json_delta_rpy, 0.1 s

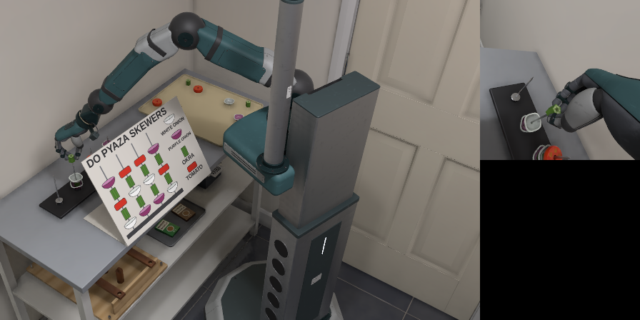R 488 517 159, 0 0 -100, 66 76 0, 12, tips 15 33 124, 21 62 125, 4 59 125. Base. Camera -851 987 1345, 56 -50 -66, -63 -78 5

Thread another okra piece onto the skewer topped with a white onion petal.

{"arm": {"position": {"x": -0.1, "y": 0.7, "z": -6.5}, "rotation": {"roll": -0.6, "pitch": 0.4, "yaw": -0.1}, "grip": 0.00}}
